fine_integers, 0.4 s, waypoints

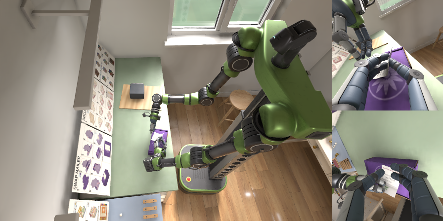R 525 -62 112, 10 52 -85, -10 -84 -53, 13, tips 0 -16 145, 12 15 146, -12 14 146. L 457 -7 91, -1 -98 -21, -88 11 -47, 0, tips 0 7 144, 12 -5 146, -12 -5 146. Base. Camera 488 546 1387, -4 -53 -85, -100 -2 6
52513,-6167,11153,-25788,1624,-899,1275,0,-1554,14547,1152,1451,14640,-1151,1411,14632,45690,-747,9087,10338,-17557,14129,0,0,722,14433,1152,-475,14629,-1151,-507,14583,0,0,0

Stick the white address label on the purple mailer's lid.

52316,-5815,10819,-25863,1544,-859,1274,0,-1570,14579,1151,1480,14650,-1151,1439,14642,45516,-552,9372,11439,-17232,14758,52,0,-650,13750,1152,539,14191,-1152,534,14119,2,-21,0
